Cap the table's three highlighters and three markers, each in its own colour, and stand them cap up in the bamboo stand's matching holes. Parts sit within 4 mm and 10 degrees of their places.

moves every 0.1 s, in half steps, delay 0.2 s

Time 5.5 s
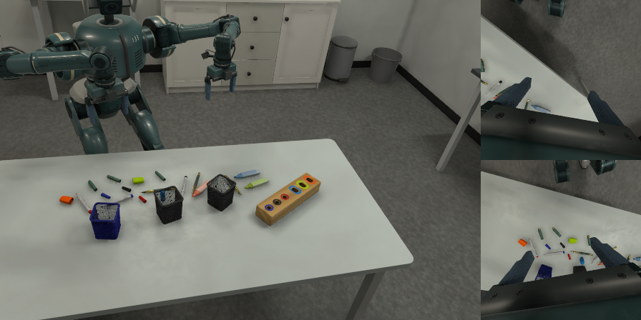C538 R403699544500600501577499564110e329656544 L495705608500600499578500563110e502662683

hold
B505500496
B516501485
B532502471
B546503458
B555503450
B558502447
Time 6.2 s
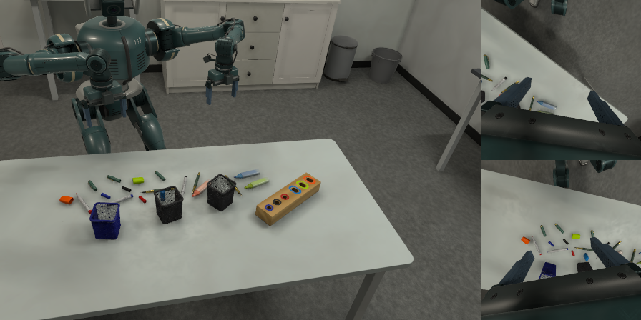C538 R402699533501600500581499558110e328656539 L499705591500600499582500557110e511662664

B555502450
B548502457
B535502468
B519501482
hold
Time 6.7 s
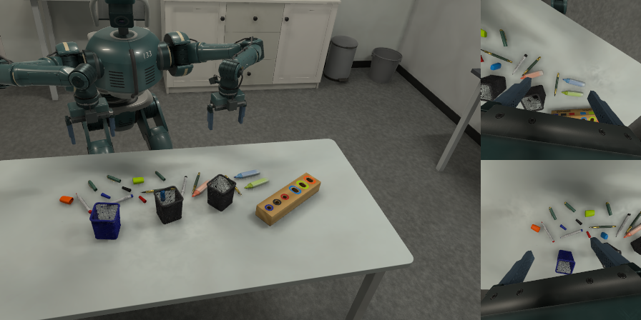C538 R397699509501600501590499544110e325656528 L502705550500600500590500543110e526662621

hold
hold
hold
hold
hold
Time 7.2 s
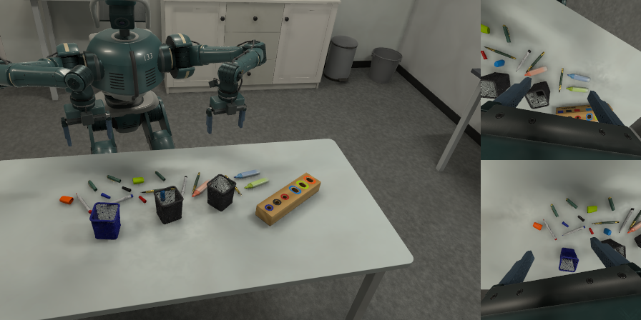C538 R397699509501600501590499543110e324656528 L502705548500600499591500542110e527662619

B499500501
B490498508
B477495518
B466492527
B465492527
B476494519
hold
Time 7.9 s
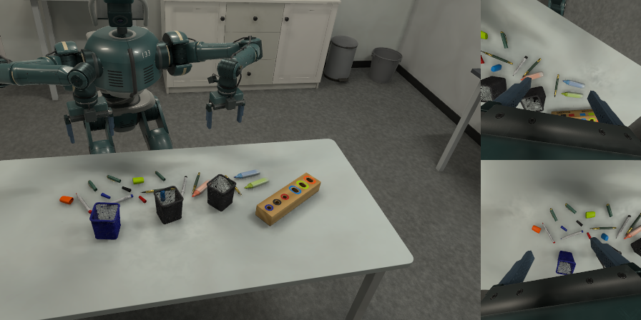C538 R397699515501600501588499547110e324656531 L500705560500600500589500546110e522662631

hold
hold
hold
hold
hold
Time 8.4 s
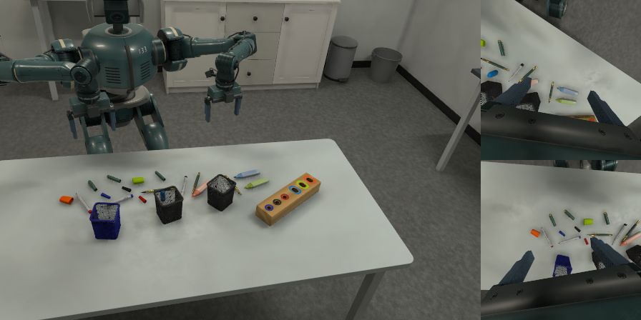C538 R397699520501600501587499550110e324656533 L499705568500600499587500549110e518662640

R491516494506516491460 L498516489496480505460
R481532489516536480460 L494534477493458512460
R467552483526558471460 L492554462491434518460
R462562479531574467460 L489568452491416523460
R458568477535584469460 L489574447492406527460e504532492
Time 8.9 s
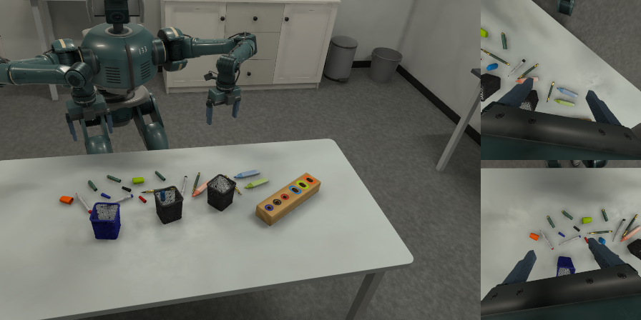C538 R394703519511599507593488533092e314663535 L498709564495600496575507565094e519666639

R457570476537586473461 L489576447493404529460e502530489
R457568476538586474500 L488574450497406531467e502530492
R459568475537588480500 L488574450498406533500
R460566476537588483500 L487572448500406536500
R458568477536588486500 L490574449503408537500
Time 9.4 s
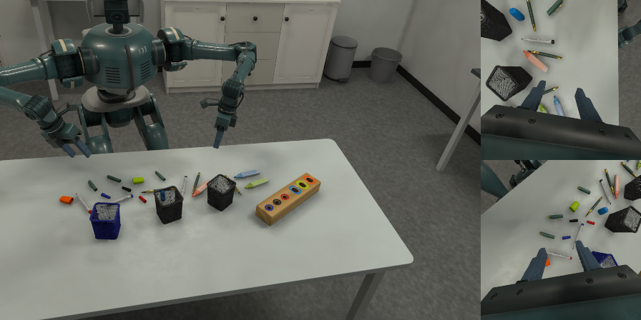C538 R383721512546587517581467452047e294677546 L495729551480596479497521598049e519675636

R456570474537590487500 L491570453504414535500
R456570474535590488500 L491562458503424534500e494530484
R457568476531586489500 L493546468502442528500
R460562476526578492500 L497530478502460518500
R469550479518560495500 L498516489501480509500
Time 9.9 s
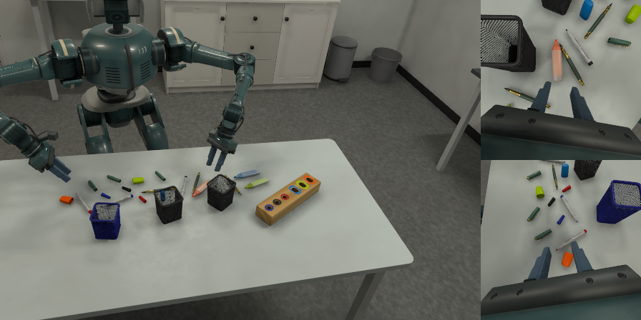C538 R372740505563578498514487402040e283683558 L493747538472588462426505567038e518684632

R479532487512540497500 L499504496499494503500
R489514495506520498500
R496504498
hold
R502500499
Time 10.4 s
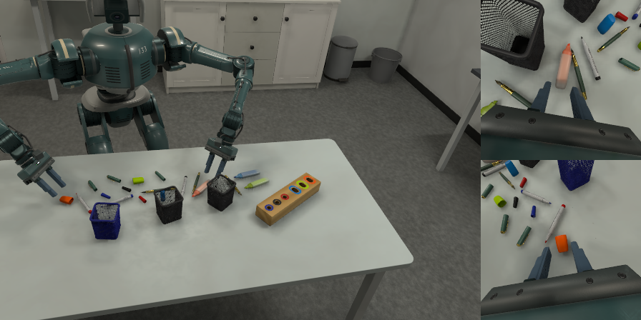C538 R366749502562576483474500404040e281684561 L492750536472587459417500556038e518685632

R504502499 L499502498
R514508496 L491508489
R526516492500502500500 L484516479
R526528492 L484526479
R518538495 L488532486500498500500
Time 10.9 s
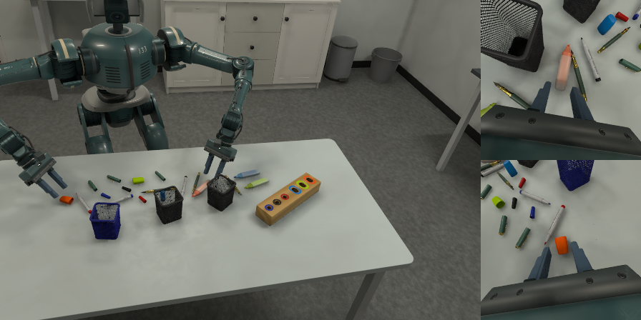C538 R368750501562576483474500404040e281684560 L491751535472587459418500557038e517685631

R509536499 L494532494
R502528499 L499526498
R500516500 L500516500
hold
hold
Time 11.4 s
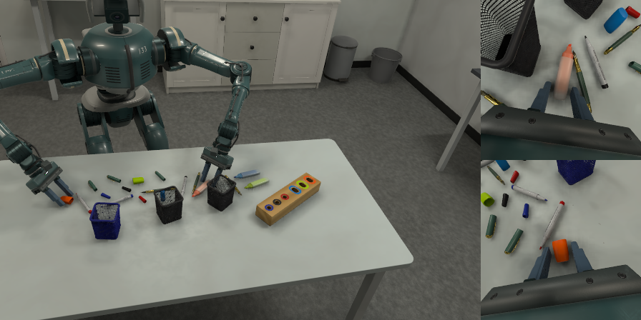C538 R371758500562576483473500404040e285685554 L489757532472587459417500556038e515689626

R500506500500500500461 L500506500500500500462
hold
hold
hold
hold
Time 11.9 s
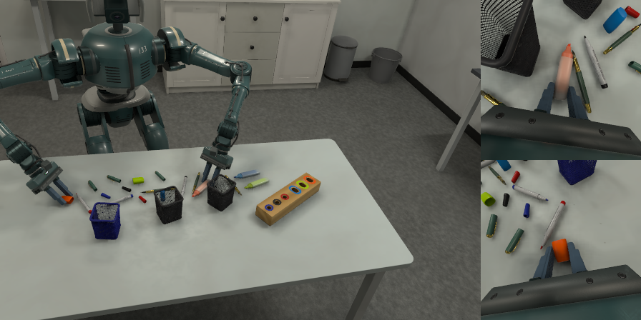C538 R371758501563576483473500404027e285685554 L489757532472587458417500556025e515689627

hold
R501480497498500501506 L499482498502500499506
R506452498499496503500 L495454496502502499500e502470499
R536424503499484503500 L470424491498510501500
R565414507502472503500e530478463 L439416488499518503500e500480493
R592420511502460506500 L415422480499524503500
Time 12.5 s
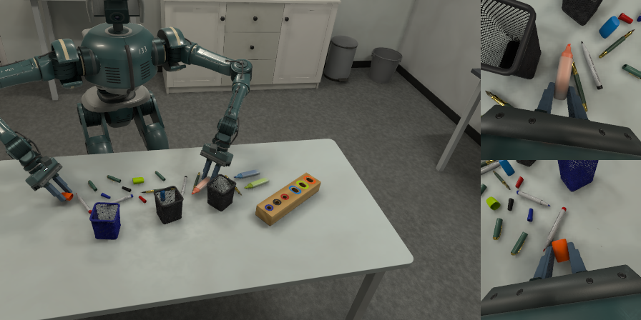C538 R374749500562577485478499403027e285684555 L487749531471587459419501558025e516685626

R603430510502454506500 L402434476501528502500
R610442513501448504500 L396442473500530500500e463462441
R612446512499446503500 L394448475500532500500e456462438
R607454513500446500500 L400452476498530501500e455474443
R597462512499450498500 L407462480500528500500e454484449
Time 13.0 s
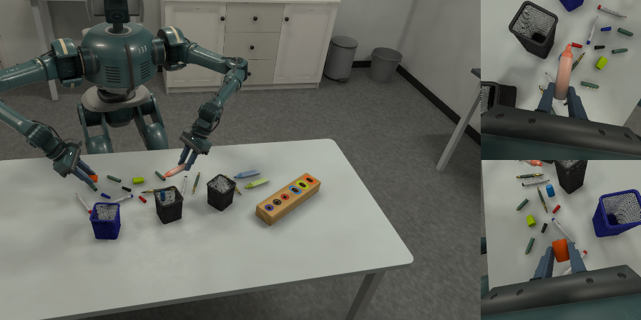C538 R401731504559580512521500402027e306676537 L461731525461587468436500577025e508678614

R573470509499462498500 L430470482499522498500
R549480506499476498500 L452482489499516498500
R526490502500488500500 L477492494
R508498502500496500500
L500500500
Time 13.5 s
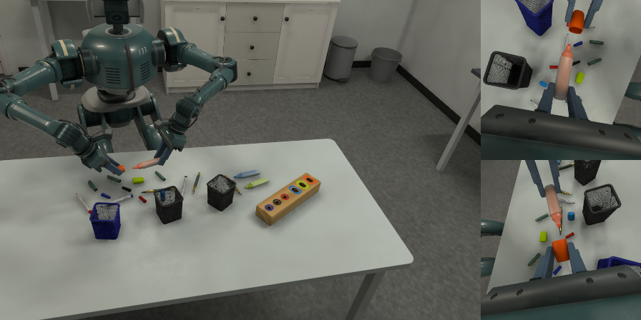C538 R418724506553579530549500413027e325675529 L445725521457587475451501587025e499675604

hold
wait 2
B501501500
B502503500
B503506501
B504509502
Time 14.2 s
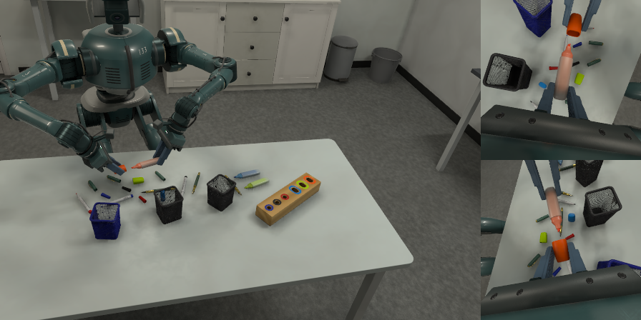C538 R419724506553579530549499413027e325675529 L445725521457587475450501587025e499675604

B506513503
B507516503
B509519504
B510522504
B511525505
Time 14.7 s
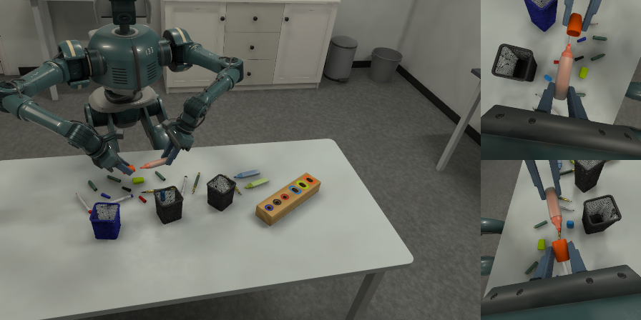C538 R428724507553579530550499413027e334675529 L454725523457587474449501586025e508675606

B512527505
B514529506
B515531506
B515533506
B516536507
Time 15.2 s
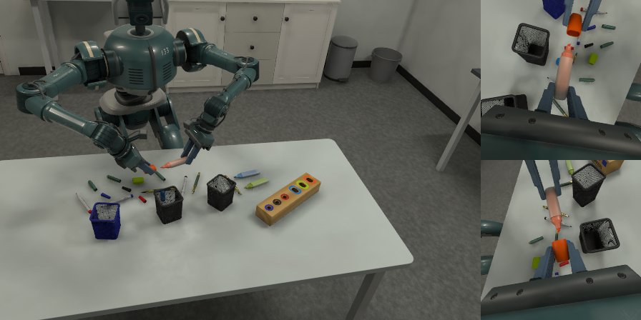C538 R447724509552579531552500414027e353675529 L473725525458587474448501585025e525675610

B517537507
B518538508
B518539508
B518540508
B518540507
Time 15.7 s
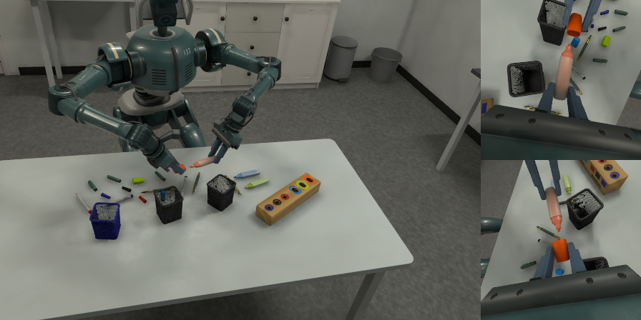C538 R472724513551579533554500416027e378675530 L498725530459587472445501584025e548675615

B518540507
B518540508
B518540508
B518540508
B518539507
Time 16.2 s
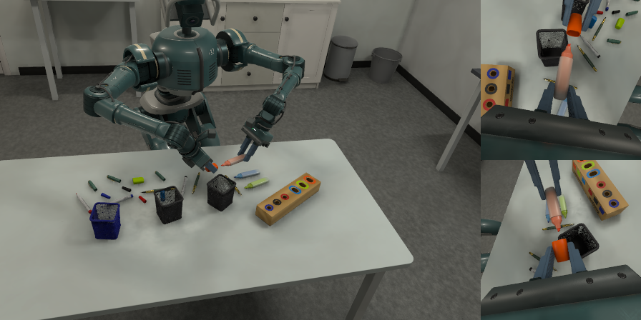C538 R497724517551579534556500417027e399675532 L522725535459587471443501582025e567675621

B518537507
B517536507
B516534507
B514533507
B513530506
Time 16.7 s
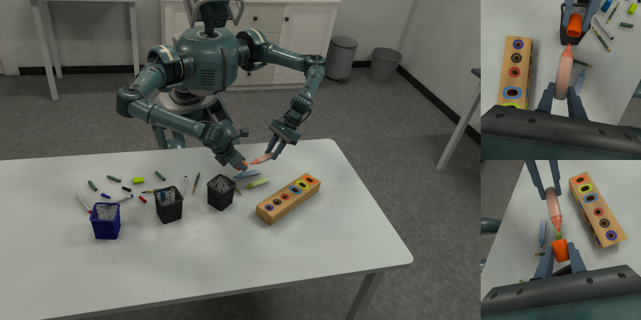C538 R522725522550579535558500419027e424675534 L546725540460587470441501581025e590675628

B513528505
B512525505
B511523504
B509520504
B508517503
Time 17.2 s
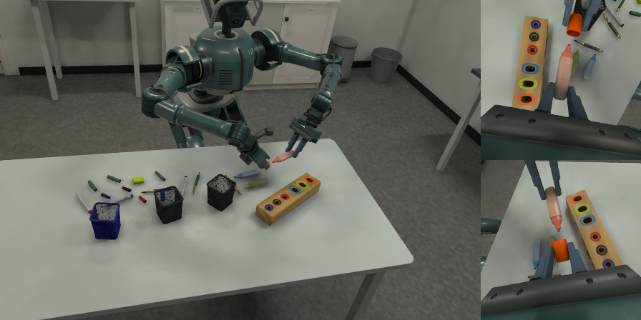C538 R542724527549579536560500420027e447675537 L566725545461587469439501580025e610675635

B506513503
B505510502
B503507502
B502504501
hold
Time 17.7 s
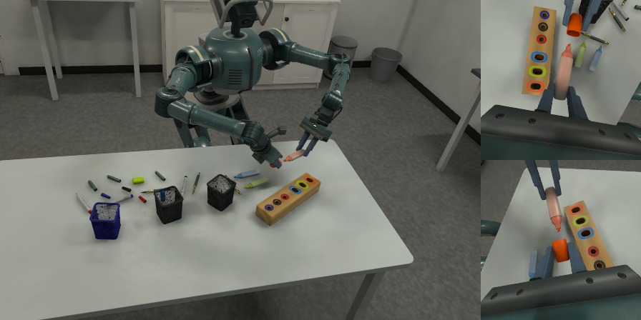C538 R551724529548579537561500421027e454675538 L574725548461587469439501579025e616675637

hold
hold
hold
R507502503500500500490 L493498497500500500490
R513504508 L486496493
R517504511 L483496489
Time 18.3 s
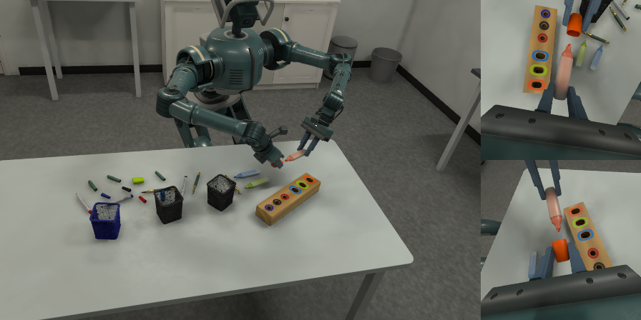C538 R551724529548579537561500421027e455675538 L575725548461587469439501579025e617675637

R517502511 L485498488498498501500
R515500512 L485500488
R515500512 L486500490
R514500510 L486500490
R512500511 L486500490
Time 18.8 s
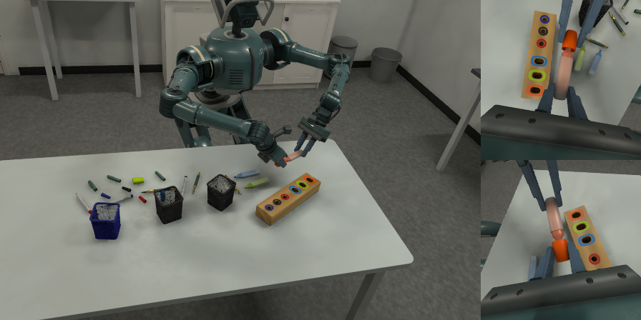C538 R555725532548579537561500421027e458675537 L571724545461586468438501578025e615675635

R511502509 L486498490
R514500514501500497500 L485496488
L483498489
hold
R509498513 L487498494
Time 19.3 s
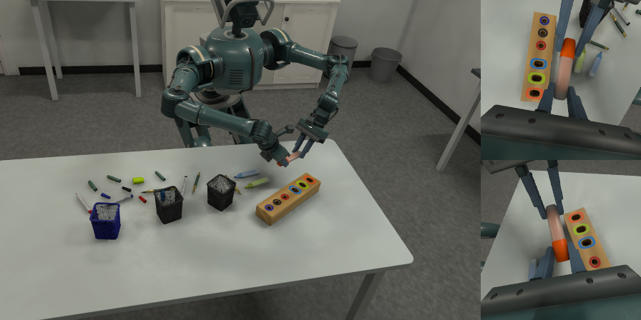C538 R557725532549580536560499420027e459675537 L570725544462587469438501578025e614675633

R507498510 L492498498
R502500506 L497498502
R498500501 L502498503
R496502498
R496502498
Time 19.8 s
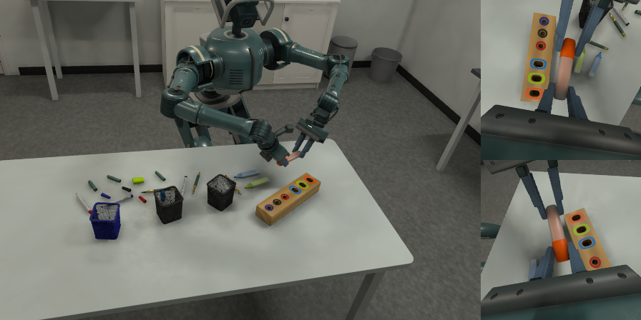C538 R557725533549579536560499420027e458676537 L570724544461587468438501578025e614675634

hold
hold
R496502498500500500504 L504500502501500502513
hold
hold
hold
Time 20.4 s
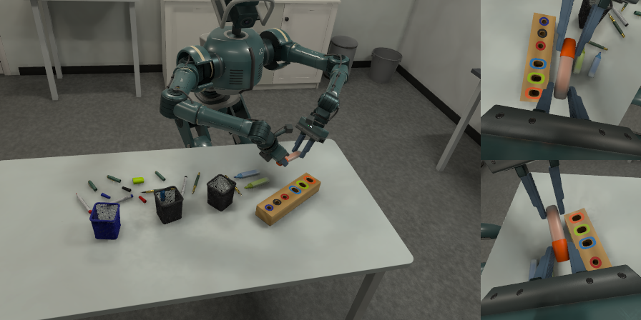C538 R556725533550579536560499420027e458676537 L570724544461586469438500578033e614675634

L506486506
L516462513
R504498499505506504500 L538452539499502498500e528472539
R510494501517520511500 L563468576499506496500e549476570
R518490502529538519500 L578496602501508494500e561496594
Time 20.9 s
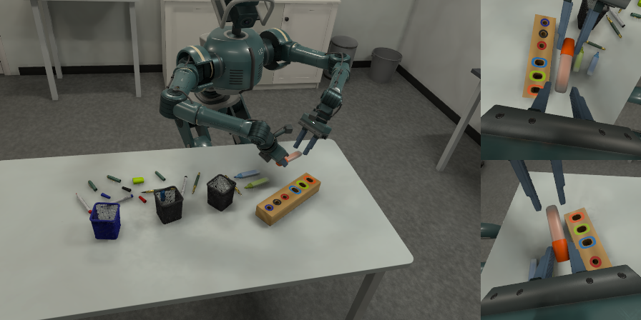C538 R556725533549579537560500420027e458676537 L573719547461586469438500578038e616674635

R527486504542556527500 L580524613502510496500e559514607
R530486502548566533500 L573544610502510499500e549522606
R530486502551568533500 L566552603502508503500
R530484502552568535500 L552546585502508503500
R531484503553568537500e538480503 L536534560502506503500
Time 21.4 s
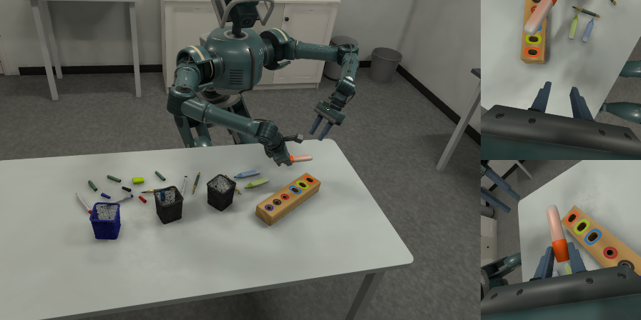C538 R562722533549577541517538409027e464673537 L592723573461588471444502583038e629674660

R531486503553568537500e537478504 L521522534
R530488502552566538500 L509510513501502502500
R530488502553564539500
R531488503553564539500 L500500500
R531488503554564541500
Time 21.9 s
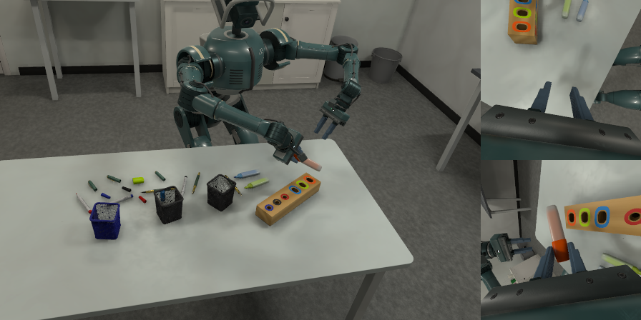C538 R571718534550572548444569454027e476668539 L599729585458587473447500585038e633679674

R532490501554564541500 L500500500
R532490501554562541500
R531492503555562543500
R531496503555562543500
R530500502556560544500
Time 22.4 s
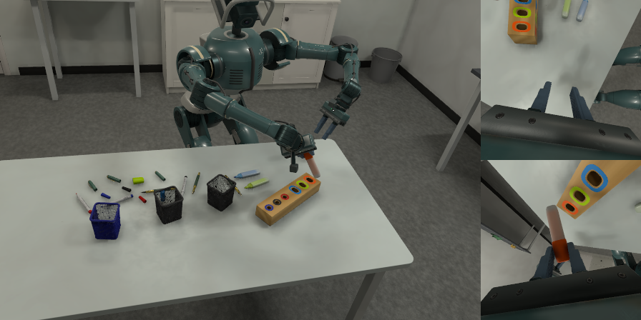C538 R579716534552567553415549520027e484667540 L599729585458587474447500585038e633679674

R527508501553552539500
R523520502543542532500
R516526502526528521500e522510504
R507522500511512509500
R503512501
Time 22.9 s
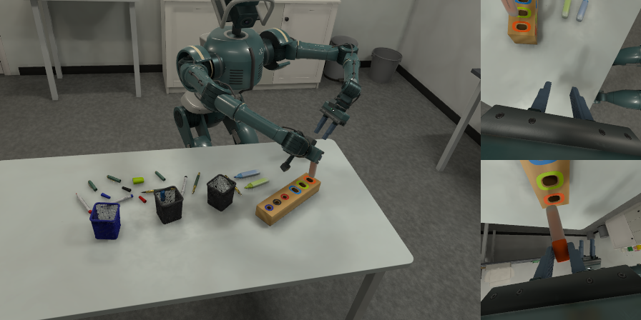C538 R586719535554561557429497570027e493670543 L599729585458587474447500585038e633679674

R500506500500500500500
hold
hold
R499504506
R499510510501502502500
R500512507
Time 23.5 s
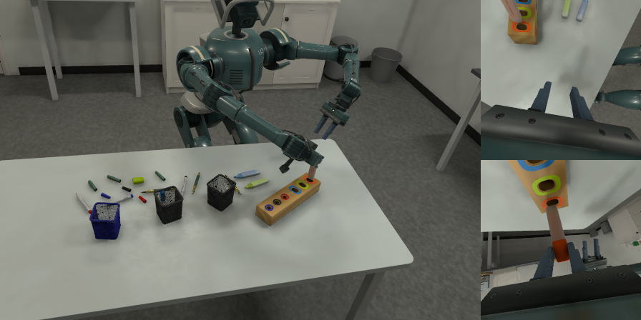C538 R586721535555561557430496571027e494670543 L599729585458587474447500585038e633679674

R499514503
R498516501
R500516500
R500516500
R500516500
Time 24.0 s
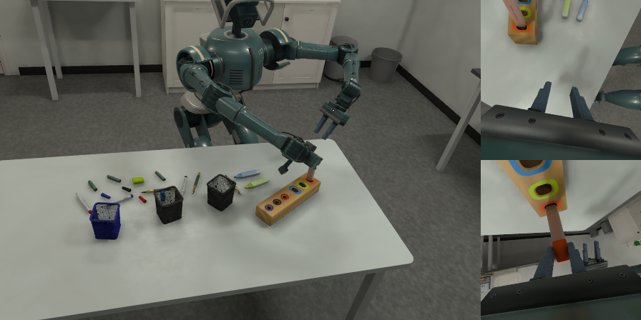C538 R586724537555561557431495572027e493672543 L599729585458587474447500585038e633679674

hold
R499504498
hold
hold
R499516498498500501490
R499528498
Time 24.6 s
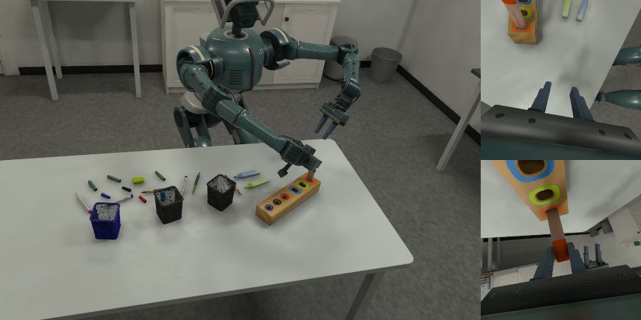C538 R586727537555561557431495572027e493673542 L599729585458587474447500585038e633679674

R499532498
R499526498500500500513
R498516501
hold
hold
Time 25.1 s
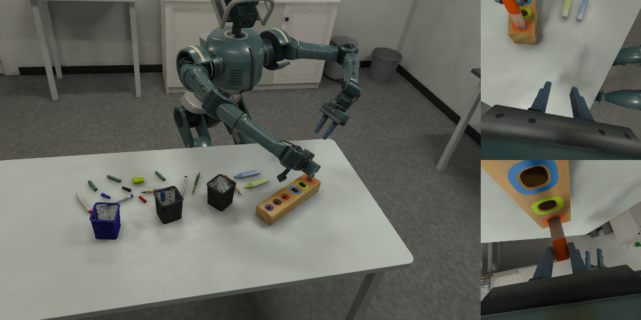C538 R586733537555561557431495572033e494677542 L599729585458587474447500585038e633679674

hold
hold
R500500500
R497496495 L495502496
R483482482 L477510479
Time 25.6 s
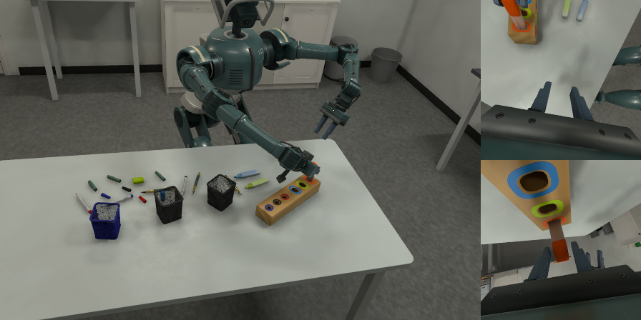C538 R586733537555561557431495572040e494677542 L599729585458587474447500585038e633679674

R464466471501498504500 L452518460501498502500
R428454471500496514500 L422528437503498501500
R396454478499494527500e440452489 L402538421e467506397
R376468487499492534500e428460490 L392540414502500499500e456508387
R369486494498492540500e428470493 L393540412e444512388
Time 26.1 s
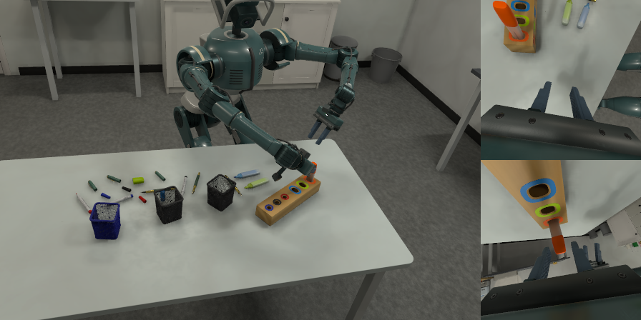C538 R575726531550565558430491571040e486670540 L586734574458587475446498584038e629680658

R366500501497492543500e429480494 L393540412e434518395
R364506502494490542500e430482499 L395540414e428522399
R362510503492490542500e429484502 L400538418497500499500e421524411
R364514505489492541500e427492503 L411534427496500501500e424524426
R366516505486492541500e425496507 L433524443
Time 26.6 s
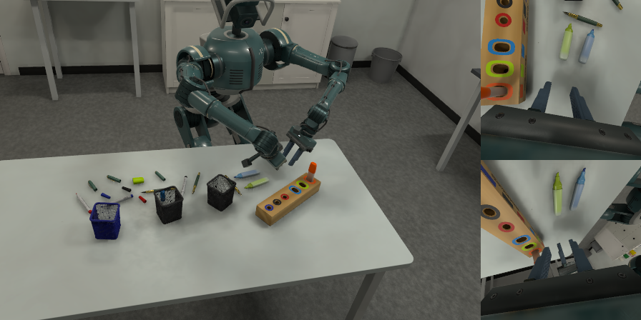C538 R541724530520580557432469567040e466664539 L558744551458587476447498584038e611685630

R366518505482494538500e423496511 L457516464497500499500
R365520506481494537500e421500514 L481506482
R365522506478496536500e417506519
R366524505474498537500e416508525
R367526507470498534500e413520529
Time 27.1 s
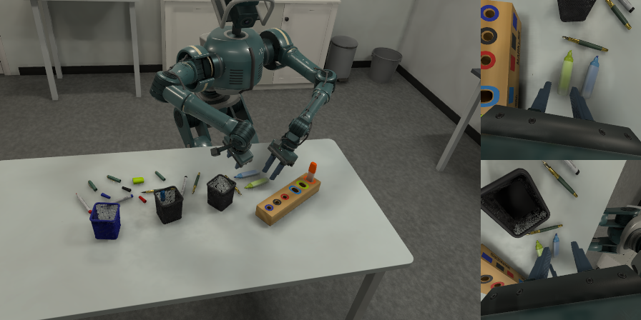C538 R505728531488589544441458569040e445663542 L545749541458587474447500585038e602688622

R367528507469498533500e408534535 L500500500
R367528507465502531500
R369530508462504530500
R370532507460504529500e407570559
R372536506456506527500
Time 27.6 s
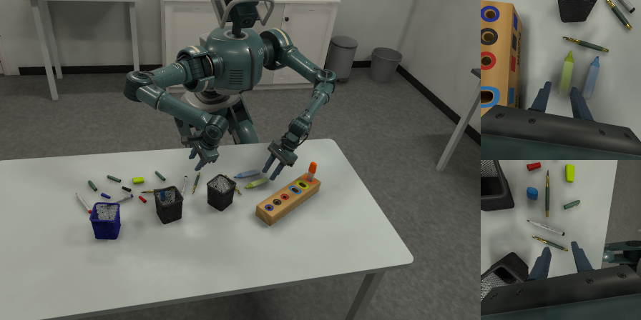C538 R474734531465591521452463580040e425670549 L545749541458587474447500585038e602688622

R373538508455508526500
R383540508455508523500e431546587 Le502500499
R399540507460506519500e446516577
R423538503469504516500
R453530502481504508500
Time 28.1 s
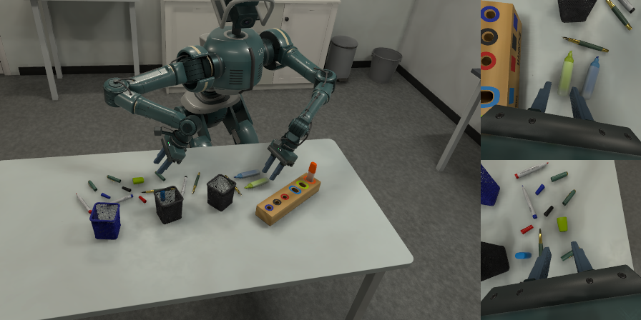C538 R441743533446583489463488592040e403687569 L545749541458587474447500585038e602688622

R484516501492502503500
hold
hold
R500500500
R496502498 L496502498
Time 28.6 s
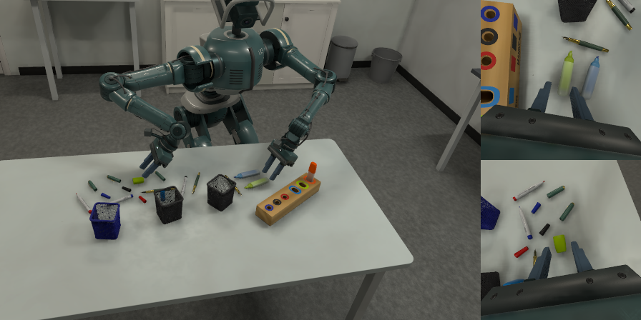C538 R430750533440577478466500594040e398687577 L545749541458587474447500585038e602688622

R486510493 L481508496
R477518487 L467518493
R477530487 L469528494
R483536492 L479534497
R492534496 L490534499
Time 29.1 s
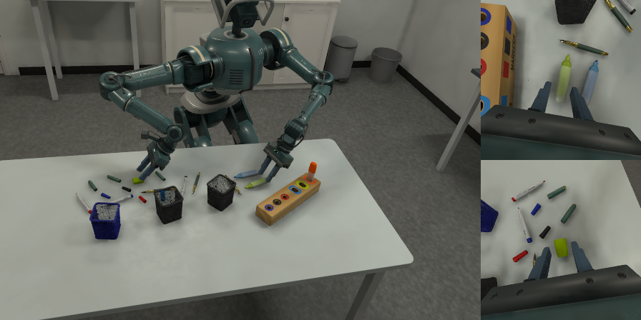C538 R426753531440577478466500594040e397687578 L540753539458587474447500585038e598690619

R499528498 L497528499
R500516500 L502516499
R500508500500500500460 L500506500500500500462
hold
hold
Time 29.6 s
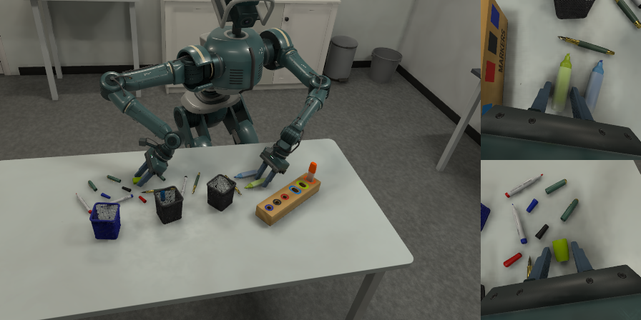C538 R425758531439576478466500594040e398687576 L539758539458587473447501585034e596694619

R498508501
hold
hold
R501480502502498499496 L498480501502502499496
R510454501507492496500 L501450502
R543438500527468489500 L520414501501510497500e514448503
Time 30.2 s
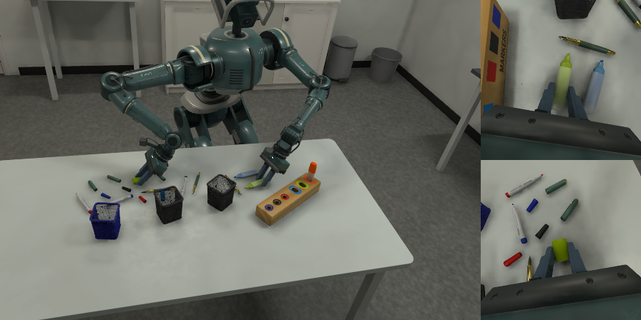C538 R425758531439576478466500594027e399687576 L539758539458587473446500584024e597694619

R580440502547442483500 L541396504502518496500
R598452502554426481500 L557390503503530498500
R601462500550420478500 L563398504501536502500
R601472500545416477500 L551426504498530504500
R602474502540414473500 L533454502498522504500
